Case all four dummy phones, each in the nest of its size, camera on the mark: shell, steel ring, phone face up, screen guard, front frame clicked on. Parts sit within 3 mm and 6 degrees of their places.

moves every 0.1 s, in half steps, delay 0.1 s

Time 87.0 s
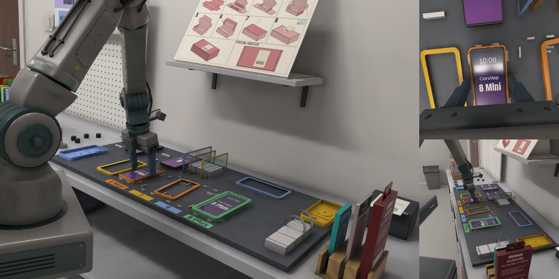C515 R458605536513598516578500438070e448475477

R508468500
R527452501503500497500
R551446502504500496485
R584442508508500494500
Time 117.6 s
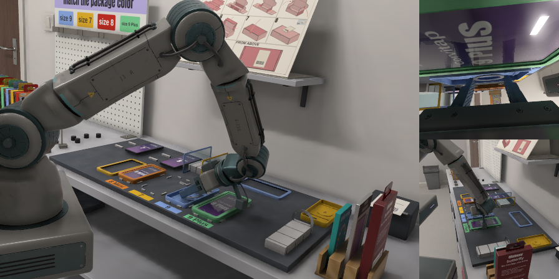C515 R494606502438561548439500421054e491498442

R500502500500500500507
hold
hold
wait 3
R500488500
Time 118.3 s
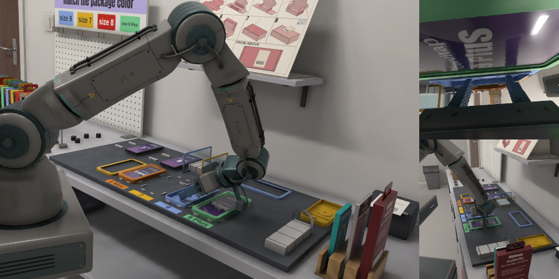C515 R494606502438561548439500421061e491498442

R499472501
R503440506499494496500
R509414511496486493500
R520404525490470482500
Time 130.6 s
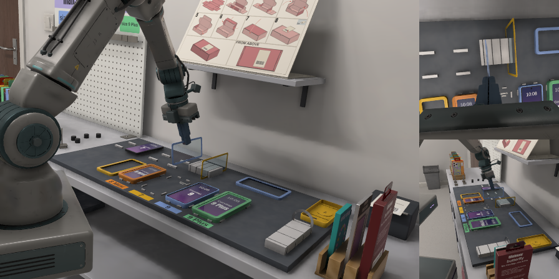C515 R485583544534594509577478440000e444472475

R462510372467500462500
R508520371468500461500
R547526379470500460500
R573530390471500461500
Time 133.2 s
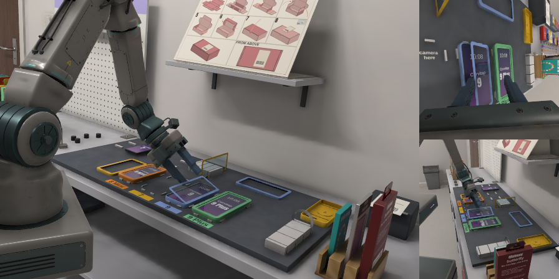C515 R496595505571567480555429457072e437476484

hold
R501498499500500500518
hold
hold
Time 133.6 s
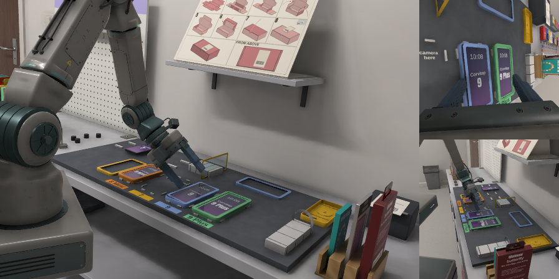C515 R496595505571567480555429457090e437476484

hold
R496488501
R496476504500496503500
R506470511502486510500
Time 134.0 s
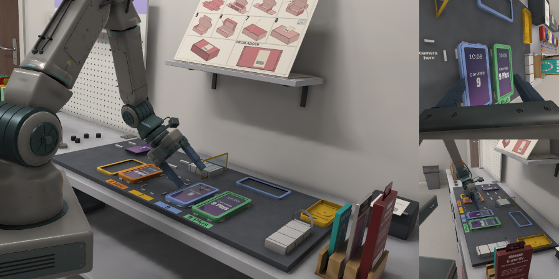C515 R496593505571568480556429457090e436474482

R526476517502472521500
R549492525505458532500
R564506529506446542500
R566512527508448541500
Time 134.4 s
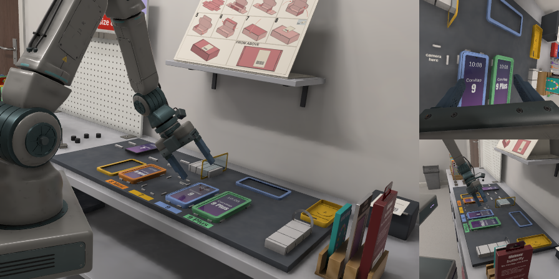C515 R504591509558581499578444473090e441470472

R556510523509458534500
R546508522509464528500
R544508520509466525500
R548508519509464525500e603532422
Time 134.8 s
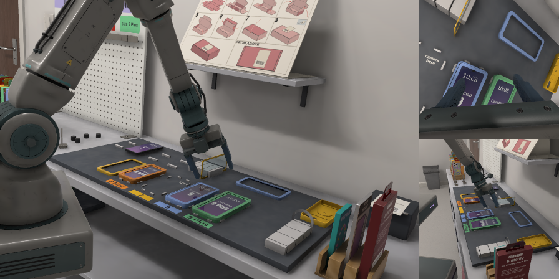C515 R514593514538591516593463494090e456472460

R550510520509462525500e609548419
R551510522508460527500e610564417
R557512524509454531500e623590413
R570514531512444534500e636628417
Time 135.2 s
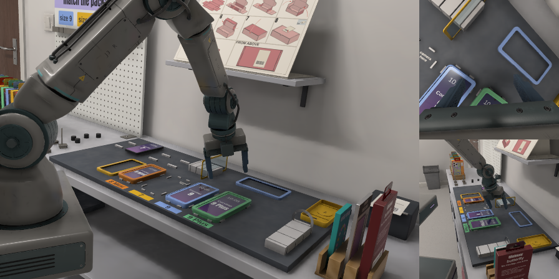C515 R524595518513595528596481519090e479484444

R581514534512436534500e631658442
R583516535510434530500
R577514535509436522500
R570514531507442515500
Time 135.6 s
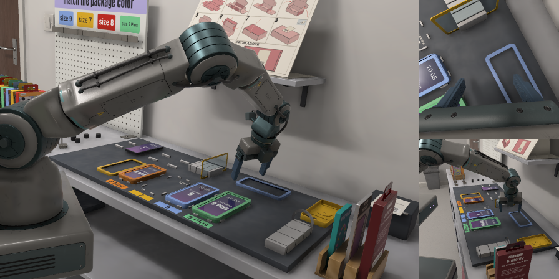C515 R540598525479592533582498558090e500516440

R561514526504448510500
R546510519501462504500
R527506512500478500500
R513500504500490497500
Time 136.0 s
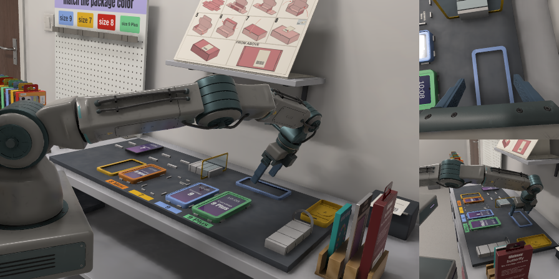C515 R549600529466590527563501578090e504534456

R504500501
R501500501
hold
hold
R500504500
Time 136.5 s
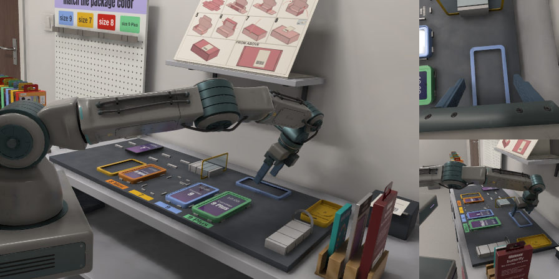C515 R550600529466590527562500579090e503535457

R500512500
R500528500
R500536500
R500534500
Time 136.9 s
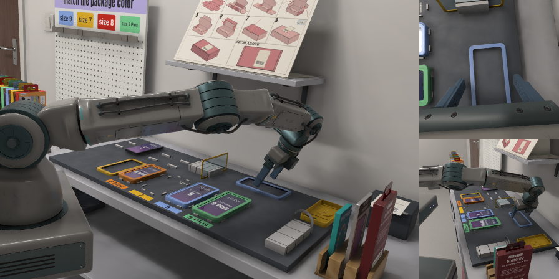C515 R550605529466590527562500579090e504537457

R500520500
R500508500
hold
hold
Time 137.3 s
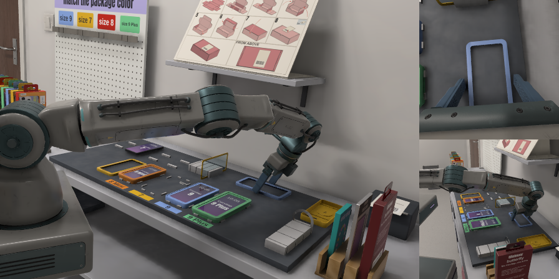C515 R550608529466590527562500579090e504538458

R500500500500500500487
hold
hold
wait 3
R500488500
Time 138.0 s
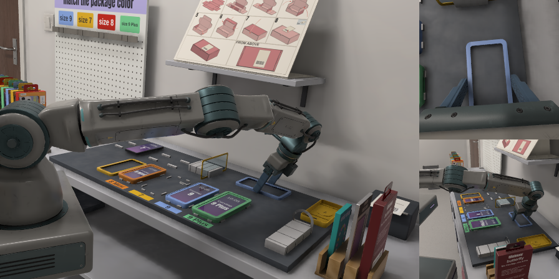C515 R550608529466590527562500579080e504538458

R497476497500502500500
R487466493500512500500
R473466485500524500500
R453476477500540500500
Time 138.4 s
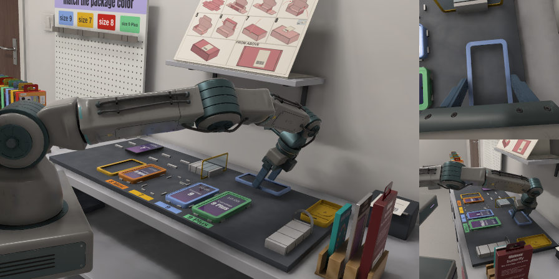C515 R548602528468590529568500574080e504531452

R440488470500552500500
R427496466500562500500e470400404
R420496462500566500500e456394422
R413498461501570501500
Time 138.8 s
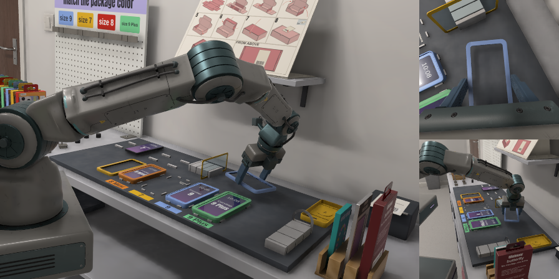C515 R534601521483590539591499541080e498510433

R414498459500570503500
R413500461500570503500
R414498459499572501500
R413498461500572500500
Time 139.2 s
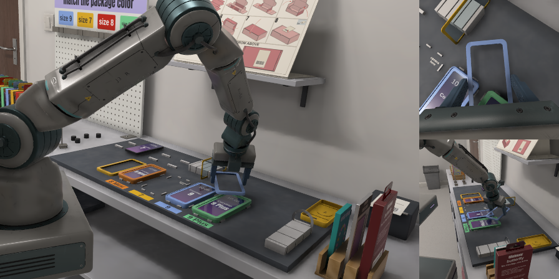C515 R517600513504590543600499492080e483488432

R414498462500570500500
R422498463499566501500
R430498466499560501500
R450498477500544500500
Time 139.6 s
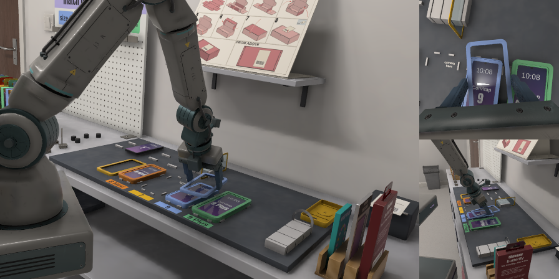C515 R502600506523590537586500448080e461472447

R470498485500526500500
hold
R497500497
hold
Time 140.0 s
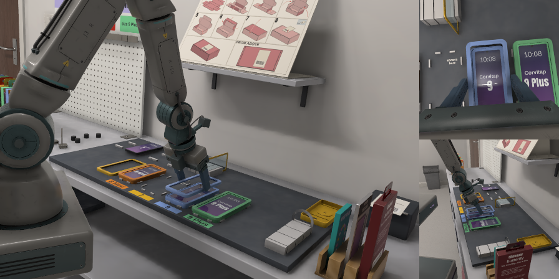C515 R498599504527590534579500439080e455469452

R500500500500500500500
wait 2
R500504500
R500510500500500500490
R500522500
R499528499
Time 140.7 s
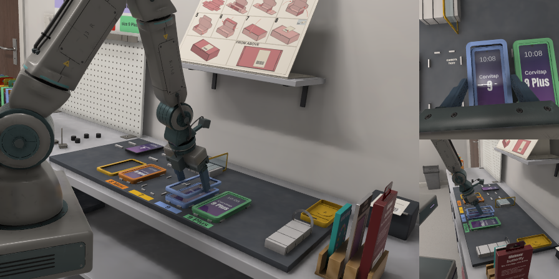C515 R498601504527590534579500439080e456470453

R499526499
R500516500
R500510500
R500510500
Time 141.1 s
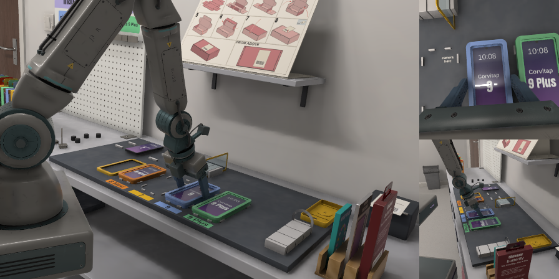C515 R498605504527590534579500439079e459472455

R500518500
R500528500
R500534500
R500536500
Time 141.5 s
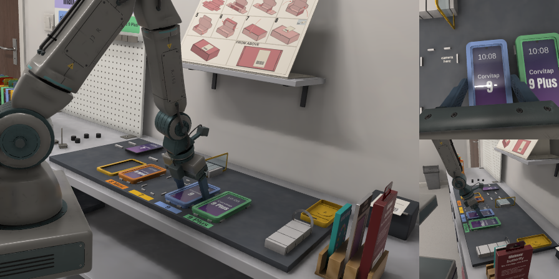C515 R498605504528589535579499439079e460473456

hold
hold
R500530500
R500526500
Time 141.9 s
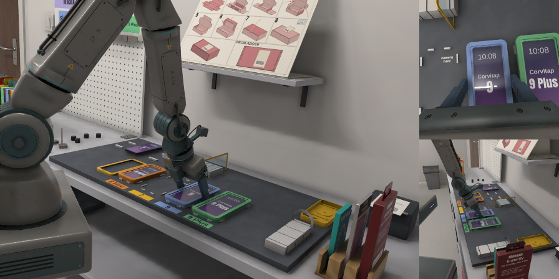C515 R498606504529589536579499439079e460473456

R500514500
R500502500
R500496500
R500494500
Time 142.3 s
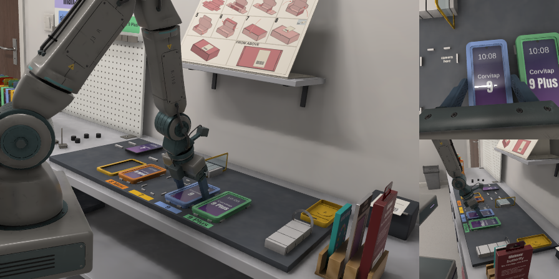C515 R498605504528590535579499439079e459472455

R500494500
hold
hold
hold
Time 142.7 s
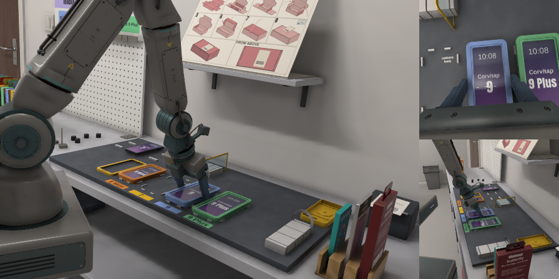C515 R498605504527590534579500439079e459472455

hold
R500502500
hold
R500504500500500500510
R499502499500500500508
hold
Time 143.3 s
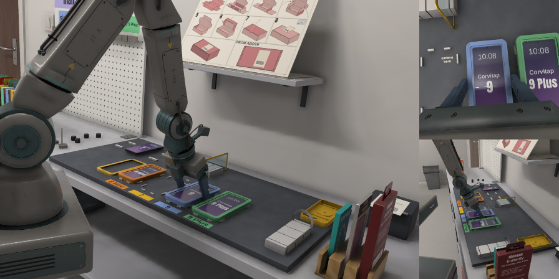C515 R498605504527590534579500439089e459472456

R500500500
hold
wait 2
R501488499
R504476499500504500500
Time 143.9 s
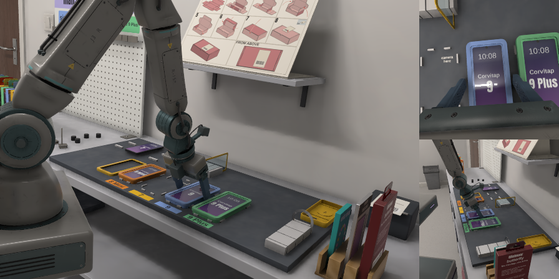C515 R498605504527590534579500439087e459472455

R514468497499514501500
R525470497496528504496
R544480495493546507500
R558492492490560510500
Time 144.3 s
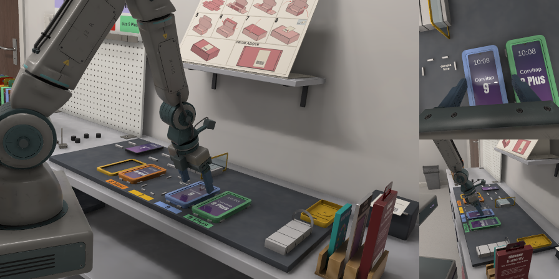C515 R503599503530591527566500425083e452469459

R569500492492568511500
R572500492493572513500
R572500489495574514500
R571500490495574514500
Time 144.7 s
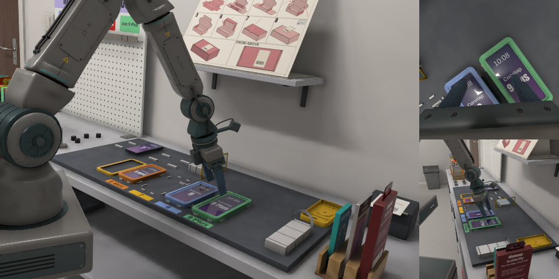C515 R518599501529596505517500401083e448475476

R572500489497572514500
R571500490500572514500
R572500489503572514500
R571502490505572515500
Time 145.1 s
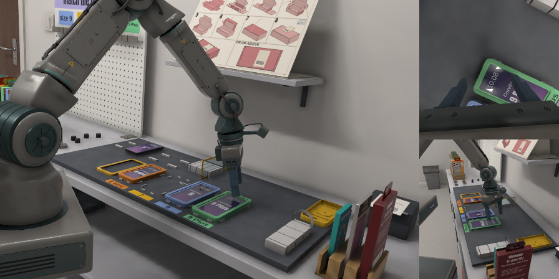C515 R531598499520598495473500404083e453485487

R572502489506572514500
R572500489507572513500
R572500489510572510500
R571500490513572510500
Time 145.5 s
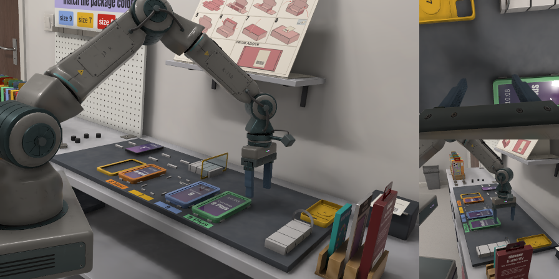C515 R545598498507599493430500429083e465497490

R571502490514572508500
R571502490513572507500
R571500490514572505500
R572500489516572504500
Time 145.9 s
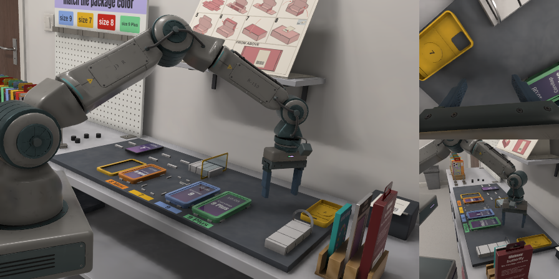C515 R559599496500600500404500472083e477508487

R571500490516574501500
R571502490516574498500
R569500492515572495500
R570500487515570495500
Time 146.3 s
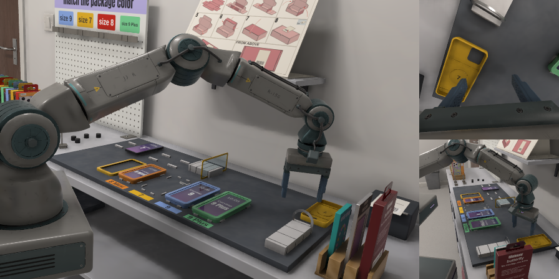C515 R573599494503599511402501522083e487517481

R565498490514566494500
R558500492511558494500
R540500496508540494500
R523500497504524496500
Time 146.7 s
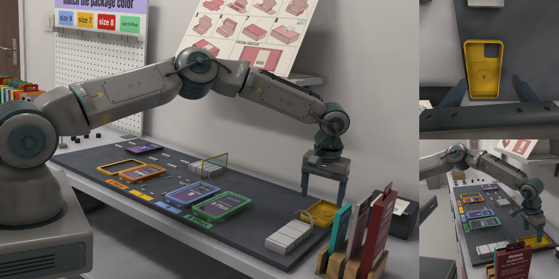C515 R585599492512598516419500558083e492522477

R508500500
hold
hold
hold
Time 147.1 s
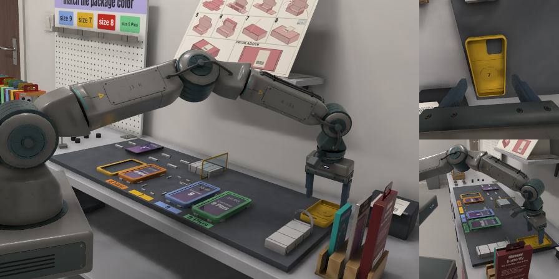C515 R586599492513598516421501561083e492523477

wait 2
R500504500
R500512500
R499528499
R500538497e503522508
